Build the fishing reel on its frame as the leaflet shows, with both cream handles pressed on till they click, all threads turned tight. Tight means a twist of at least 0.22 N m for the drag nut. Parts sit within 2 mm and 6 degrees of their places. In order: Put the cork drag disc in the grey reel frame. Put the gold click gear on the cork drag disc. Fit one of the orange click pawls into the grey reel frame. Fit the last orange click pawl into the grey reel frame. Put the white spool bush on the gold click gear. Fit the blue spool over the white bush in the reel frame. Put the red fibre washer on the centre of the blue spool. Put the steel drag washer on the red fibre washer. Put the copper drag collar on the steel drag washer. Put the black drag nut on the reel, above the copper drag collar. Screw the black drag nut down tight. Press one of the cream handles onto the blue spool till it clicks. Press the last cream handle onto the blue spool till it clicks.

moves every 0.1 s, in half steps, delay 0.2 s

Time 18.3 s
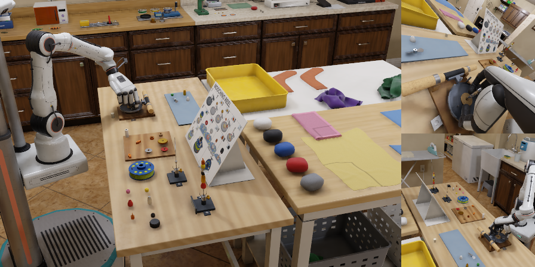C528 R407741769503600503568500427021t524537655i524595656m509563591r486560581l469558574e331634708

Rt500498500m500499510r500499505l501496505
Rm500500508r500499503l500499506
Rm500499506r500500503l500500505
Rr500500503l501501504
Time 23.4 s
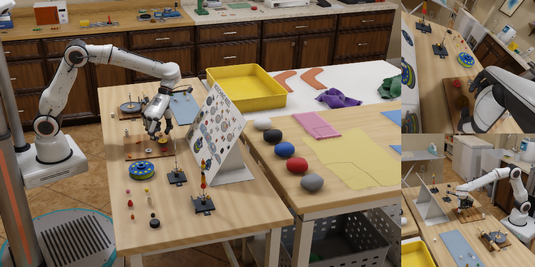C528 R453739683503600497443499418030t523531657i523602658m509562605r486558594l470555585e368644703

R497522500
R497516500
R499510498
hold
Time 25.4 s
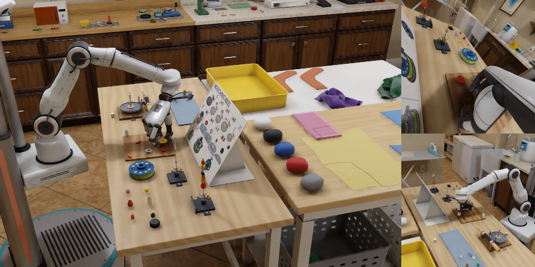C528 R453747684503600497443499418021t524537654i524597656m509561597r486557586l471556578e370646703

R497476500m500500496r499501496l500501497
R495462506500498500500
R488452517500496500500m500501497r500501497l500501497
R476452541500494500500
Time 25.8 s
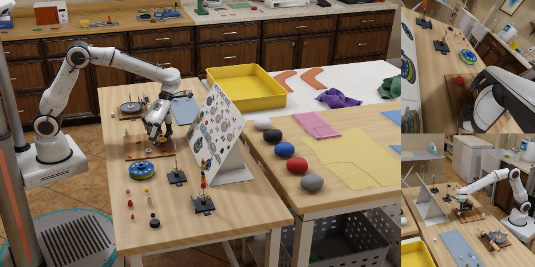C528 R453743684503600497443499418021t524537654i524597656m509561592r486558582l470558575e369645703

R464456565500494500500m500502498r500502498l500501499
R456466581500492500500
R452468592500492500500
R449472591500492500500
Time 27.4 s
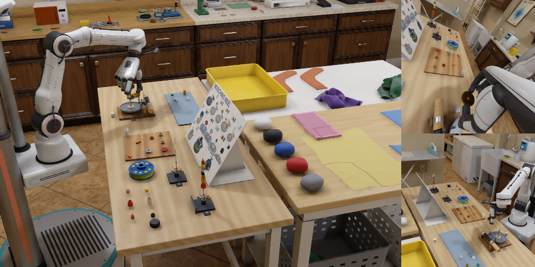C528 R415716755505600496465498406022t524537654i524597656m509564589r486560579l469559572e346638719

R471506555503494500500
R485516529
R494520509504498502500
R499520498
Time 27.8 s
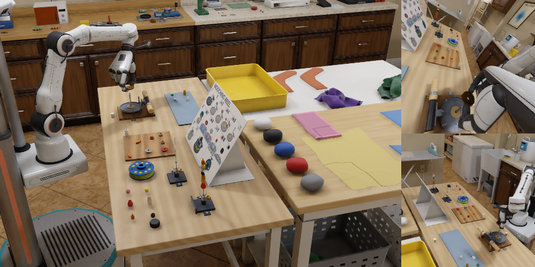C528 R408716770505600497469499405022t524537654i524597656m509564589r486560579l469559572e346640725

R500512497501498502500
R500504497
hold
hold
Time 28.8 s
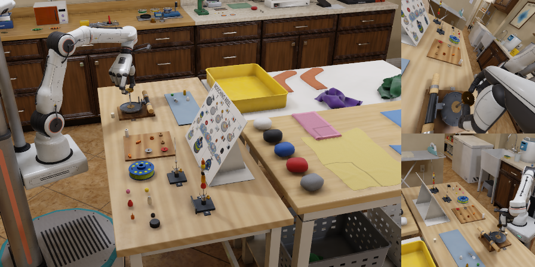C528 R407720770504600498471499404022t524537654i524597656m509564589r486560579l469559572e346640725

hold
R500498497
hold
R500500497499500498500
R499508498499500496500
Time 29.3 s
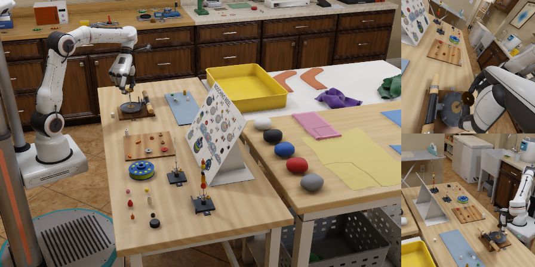C528 R408720770504600498471499404022t524536655i524596656m509564589r485561580l469559573e346640725

R497514500498500491500
R499512498
R498508497
R499508496
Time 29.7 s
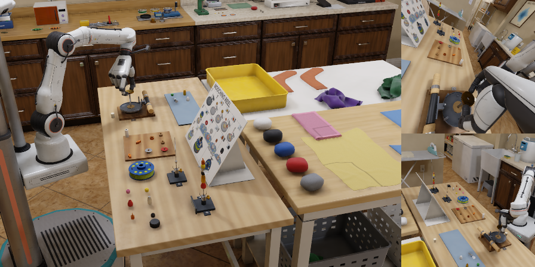C528 R408722770509600496470499404022t524536655i524596656m509564589r485561580l469559573e346640725

R500508497
R499520498
R499532498
R500538497
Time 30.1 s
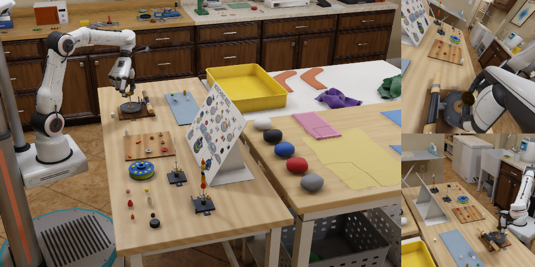C528 R407725770508600497470499404022t523536655i524596656m509564589r485561580l469559573e346640725

R500536497
R499536498
R499536498
R500530497
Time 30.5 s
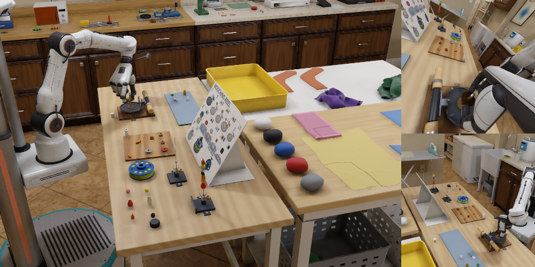C528 R408734770508600496470499405022t523536655i524596656m509564589r485561580l469559573e347641727

R499522496
R499514496
R499510498
hold
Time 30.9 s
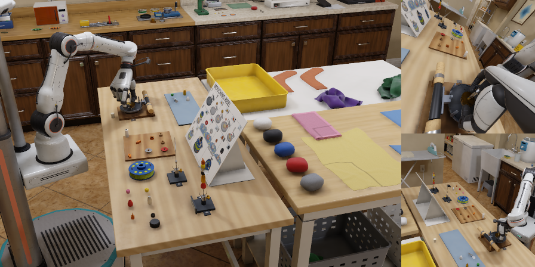C528 R407740770508600496470499404022t523536655i524596656m509564589r485561580l469559573e348642728

hold
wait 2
Rt500502499i500498499
Rt500500499i500499500
Rt500499500i500501500
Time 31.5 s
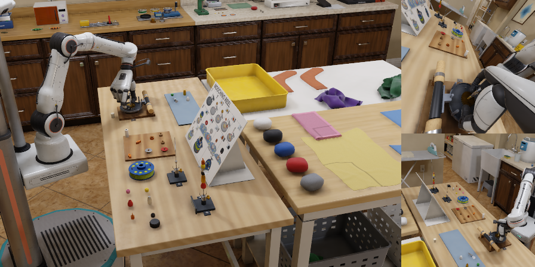C528 R407741770508600497470499404022t523536655i524596656m509564589r485561580l469559573e348642728

Rt500498500i500502500
Rt500498500i500503500
Rt500497500i500503500
Rt499496502i499503502m500499503r500499502l500499502
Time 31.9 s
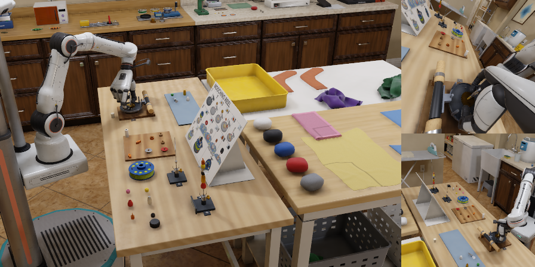C528 R407741770508600497470499404025t523534655i524598656m509564589r485561580l469559573e348642728

Rt500497502i499503502m500499508l501497504
Rt500499501m500500510r500497509l501497508
Rt500499501m500500509
R500486497m500499505
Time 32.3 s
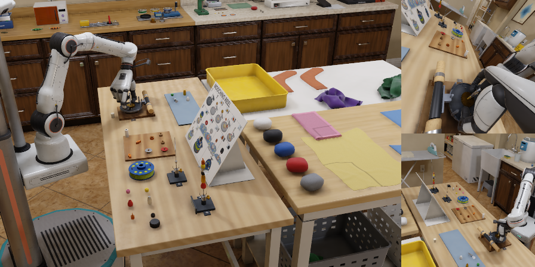C528 R407741770508600497470499404029t523531656i523601658m509562594r485560582l469557575e348642728

R500460497r500500503l501500502
R499436498t501506498i501495498m500499505r500499505l501500504
R498424497500502500500t502512498i502489499
R504428492498510501500i501489499
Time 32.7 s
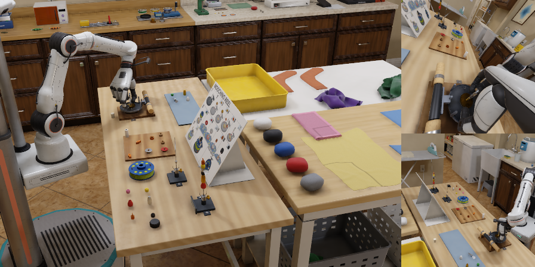C528 R408735770509600497471499404030t523530657i523602658m509562601r486558590l469556581e347641727

R515440481498524501500i501495500
R530464460501534502500t500501500i500496500
R544488439501542502500
R555504420500548503500t499500500
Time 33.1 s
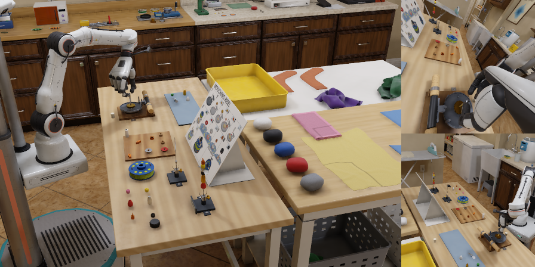C528 R410721768508600496460499409013t525542655i525592657m509561605r486557593l470556585e348640724

R559512410500550503500t500499500
R555518403502552503500t500501499i501497499m500501499r500501499l501500499
R548516401503552500500t500502500i500499500m500501500r500501500l501500500
R540516394503552500500t500502499i500498499
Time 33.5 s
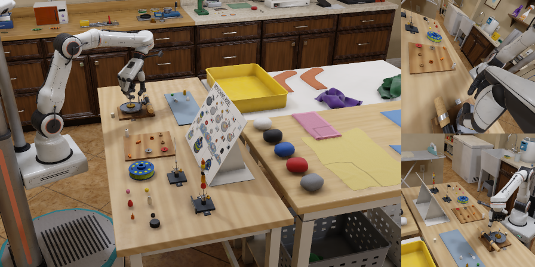C528 R421722751504600495430499428013t524541655i525590657m509561605r486557594l470556585e357642720

R530516397501550502500t500502500i500501500m500500501r500500501
R520516394501550502500
R512518390502552499500i500501500
R502516390502550499500
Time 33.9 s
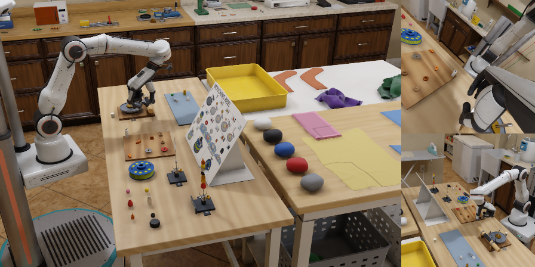C528 R429726729500600496408499462010t524544654i525589657m509562605r486557594l470556584e364643711

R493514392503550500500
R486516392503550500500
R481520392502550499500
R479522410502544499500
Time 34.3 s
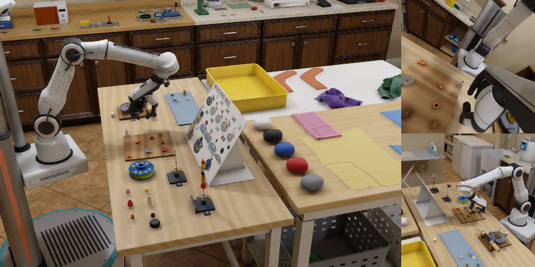C528 R429730705499600498400499500010t524544655i525589657m509562605r486557594l470556585e364642700

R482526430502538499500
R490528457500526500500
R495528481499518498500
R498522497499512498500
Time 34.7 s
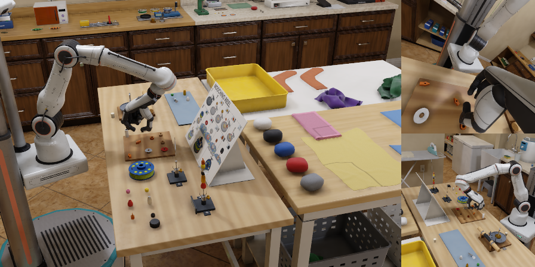C528 R426736688499600501405499531010t524544654i525589657m509562605r486557594l470556585e362641692

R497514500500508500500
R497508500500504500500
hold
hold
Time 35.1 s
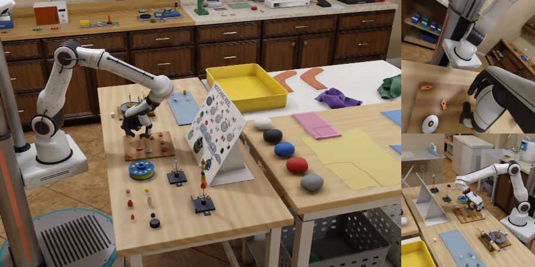C528 R426740686499600500408499540010t524544654i525589657m509562605r486557594l470556585e363642691

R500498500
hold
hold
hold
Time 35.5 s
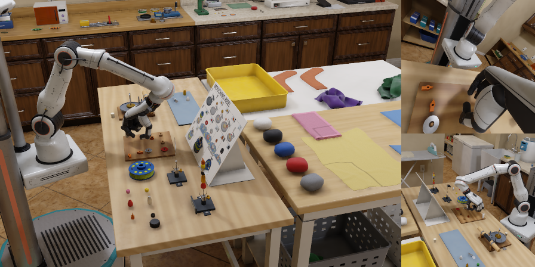C528 R426741686499600500408499540010t524544654i525589657m509562605r486557594l470556585e363642691

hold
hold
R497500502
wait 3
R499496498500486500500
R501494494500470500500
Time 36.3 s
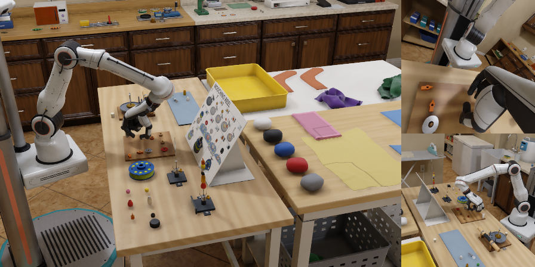C528 R426741687499600500408499540010t524544654i525589657m509562605r486557594l470556585e363642692

R502494493500456500500
R501494492500446500500
R500494490499444498500
R500492490497442500500
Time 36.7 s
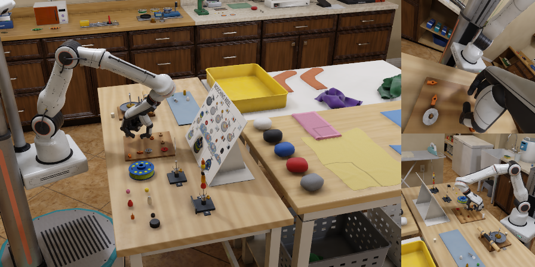C528 R426740685499600501401499515010t524544654i525589657m509562605r486557594l470556585e363641694

R500492490498442501500
R500492490498442501500
R502492489497442500500
R502494489497440500500
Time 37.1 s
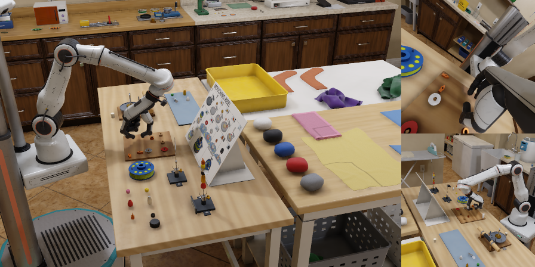C528 R426739683499600501404500472010t524544654i525589657m509562605r486557594l470556585e359640697

R502494489500440500500
R500492490500442500500
R500492490497444500500
R502494489497442500500
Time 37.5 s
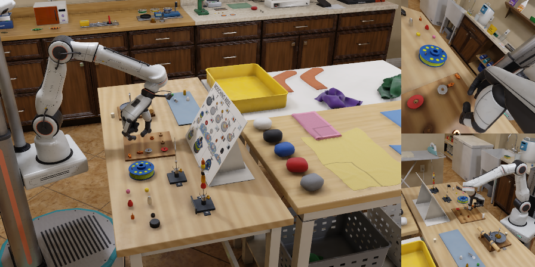C528 R427737680499600501426500433010t524544654i525589657m509562605r486557594l470556585e351637699

R502494489499442498500
R500494487499442498500
R499496488499440498500
R502496489499440498500
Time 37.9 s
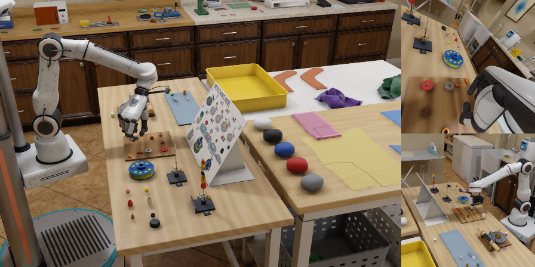C528 R427736678499600500462500408010t524544654i525589657m509562605r486557594l470556585e339634699

R502496489499442498500
R500498487500444497500
R500498487500442497500
R500498487499442498500
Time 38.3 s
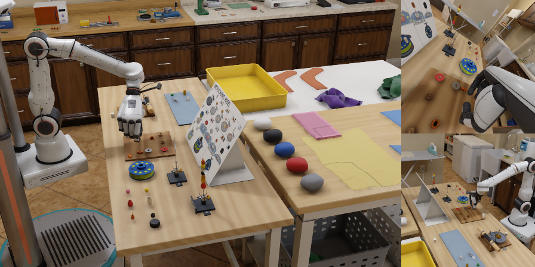C528 R428736675499600500506500400010t524544654i525589657m509562605r486557594l470556585e325633697

R500498487499444498500
R500498487502444499500
R500498487502442499500
R500498487500444497500
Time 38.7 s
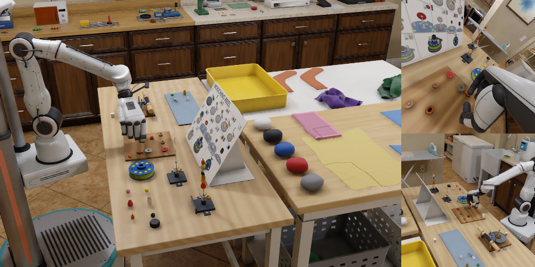C528 R428736673498600500548501413010t524544654i525589657m509562605r486557594l470556585e312634697

R502498489500448497500
R502498489500454497500
R502496489500458497500
R500498490502464499500
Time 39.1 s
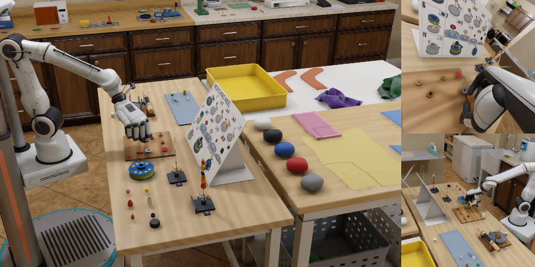C528 R429736671498600500580501440010t524544654i525589657m509562605r486557594l470556585e304635700

R501498492503468498500
R502498493503468498500
R503498490502466499500
R503498490500468500500
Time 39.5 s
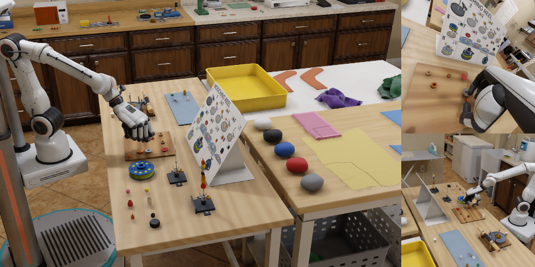C528 R429736669499600500593501464010t524544654i525589657m509562605r486557594l470556585e305635703

R501498492502468499500
R501500494502466499500
R501500492502462499500
R501500492500460500500
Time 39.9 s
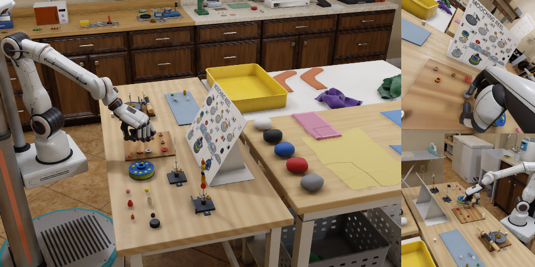C528 R429736667499600500599501489010t524544654i525589657m509562605r486557594l470556585e309634704

R503500490500454500500
R502500489502448499500
R503502488503444500500
R502506489501442502500
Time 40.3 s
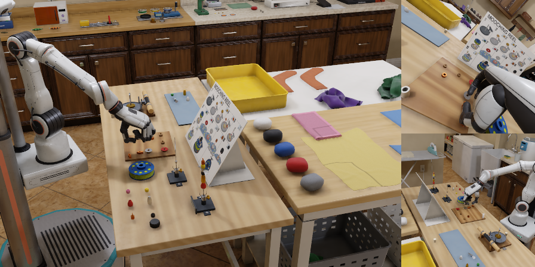C528 R430736666500600500598500521010t524544654i525589657m509562605r486557594l470556585e318633701

R501510492501442502500
R501512494501442502500
R499514496501440502500
R499514498501440502500
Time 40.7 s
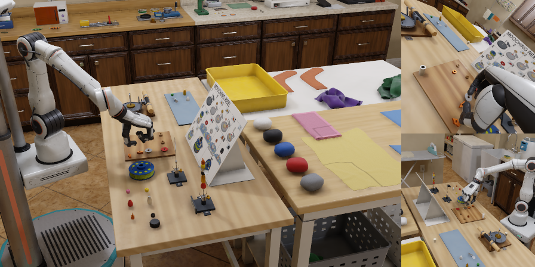C528 R431737664500600500580500561010t524544654i525589657m509562605r486557594l470556585e331633692

R499514498500444503500
R499512498500448503500
R498510501500458503500
R498508501500468503500
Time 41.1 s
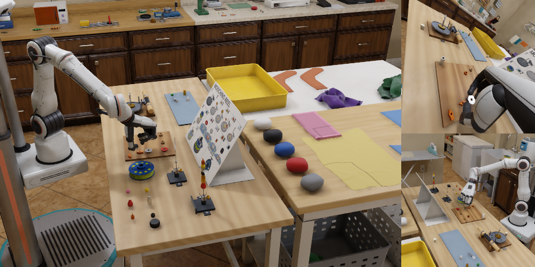C528 R431739663501600500547500588010t524544654i525589657m509562605r486557594l470556585e343635684

R497504500500478503500
R497502500501486502500
R498502501501490502500
hold
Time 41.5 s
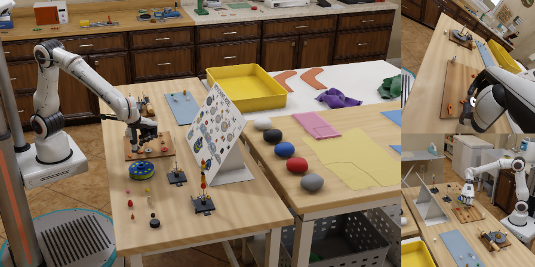C528 R431741663500600500526500596010t524544654i525589657m509562605r486557594l470556585e348637682

R500500500500498500500
R498498501500498500500
hold
hold
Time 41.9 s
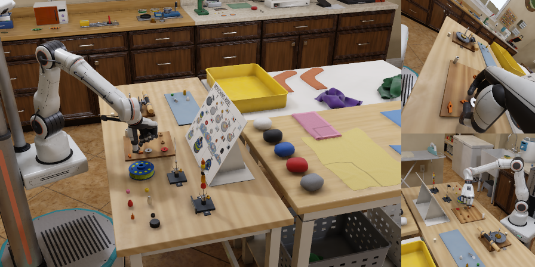C528 R431741663500600501523499597010t524544654i525589657m509562605r486557594l470556585e349638681

hold
hold
R498514501
R498526501
R498528501
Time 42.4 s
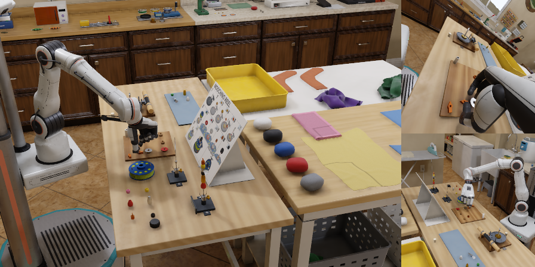C528 R430742663500600501522499597010t524544654i525589657m509562605r486557594l470556585e349638681

R500520500
R500514500
R498510501
hold
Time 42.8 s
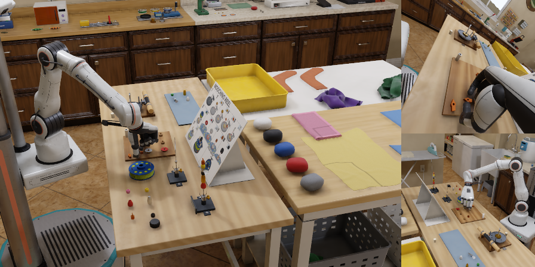C528 R431747663499600501522499597010t524544654i525589657m509562605r486557594l470556585e351638680

R497502500
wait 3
R498500501t500503500i500498501
Rt500505500i500496501
R497500500
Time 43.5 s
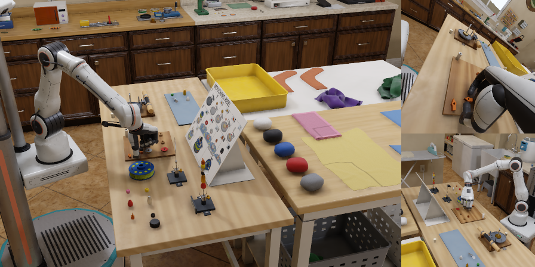C528 R431748663500600501522499597010t524544655i525589656m509562605r486557594l470556585e351638680

Rt500503500i500495500
Rt500502500i501495500
Rt500502500i501495500
Rt500503500i501495500
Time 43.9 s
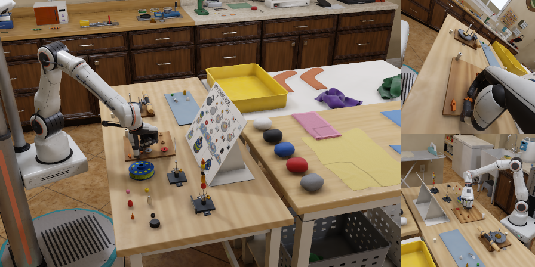C528 R430747663500600501522499597003t524549655i525585657m509562605r486557594l470556585e351638680

Rt500503500i500495500
Rt500503500i500495500
Rt500500499i500499499
Rt500501499i500498499m500500497r500500497l500500497
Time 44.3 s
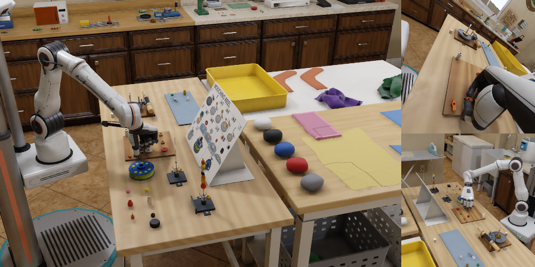C528 R430747663500600501522499597000t524551655i526581657m509562605r486557594l470556585e351638680

Rm500499495r500500496l500500496
Rt500503499i500497499r500500496
Rm500500495r500500496l501501496
Rm500500496r500501496
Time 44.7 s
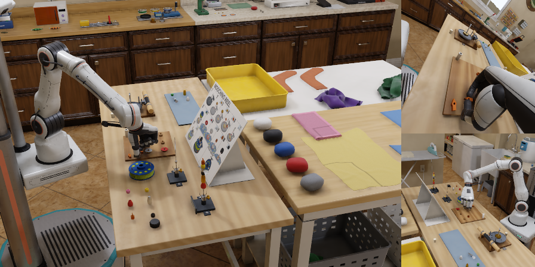C528 R430747663499600501522499597000t524551654i526581656m509561601r486557590l470556581e351638680

R498498501l500501497
R498490501t501502499m500501497r500501497
R498480501r500501498
R498462501500504500500
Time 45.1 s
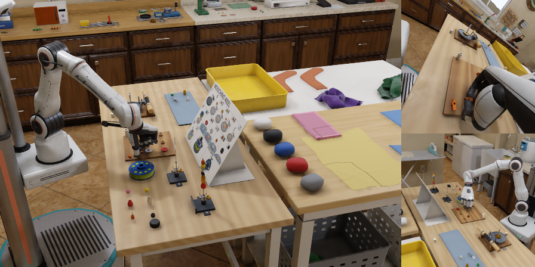C528 R430747663499600501522499597000t524552654i526580656m509561597r486558586l469557578e351638680

R498448504500510500500
R497440520500518500500
R493444538500524500500
R486446564500528500500
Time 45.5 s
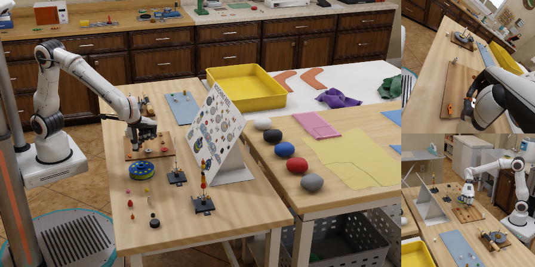C528 R430737665500600501530499596000t525551654i526580656m509562595r486558585l469557577e345636683

R482450582500532500500
R482452592500534500500
R482458586502532499500
R485478566502526499500
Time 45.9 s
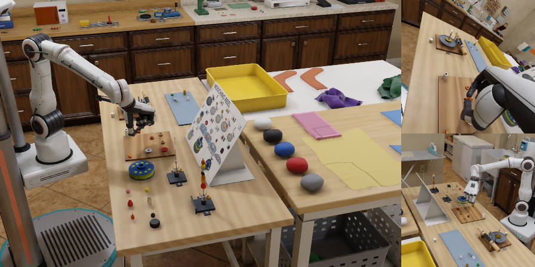C528 R427726681499600500551501586000t525551654i526580656m509562595r486558585l469557577e328633695

R488498547502520499500
R495514524502514499500
R498520507502510499500
R500520500502506499500
